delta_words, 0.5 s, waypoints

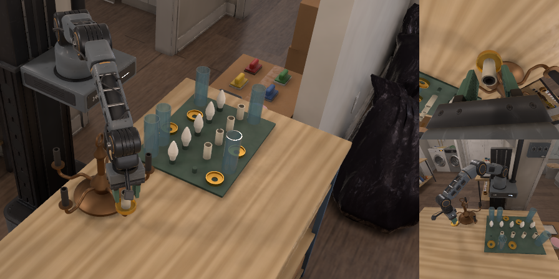R -137 1116 1070, 0 100 0, -92 0 -38, 46. Base. Camera 1259, 6 64 76, 100 -9 0

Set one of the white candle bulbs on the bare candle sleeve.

R right 21 up 56 away 44 tipaway 0 open 7 B500500500
